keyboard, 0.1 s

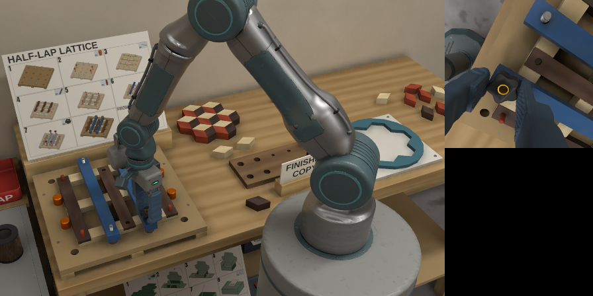R -174 980 1032, -1 100 -1, -63 0 78, 39. Base. Camera 1077, 1 60 80, 100 -2 0

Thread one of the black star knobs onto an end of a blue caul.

> d4 w1 e11 x9
